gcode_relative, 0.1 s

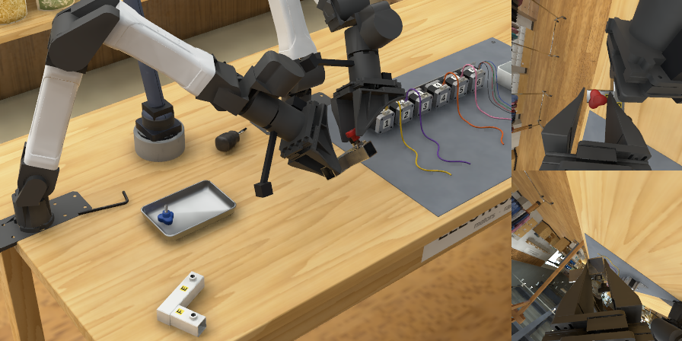R 354 134 97, 42 70 -58, -69 -18 -70, 25. L 350 180 157, 65 -38 -66, -72 -5 -69, 40. Camera 1216 -700 986, -63 49 -60, 60 80 2

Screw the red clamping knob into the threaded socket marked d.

T1 G91 G1 X0.0 Y0.0 Z0.0 A0.0 B0.0 C0.0 S14.6
T2 G91 G1 X-0.2 Y-0.1 Z-0.6 A-0.4 B0.0 C0.5 S39.6
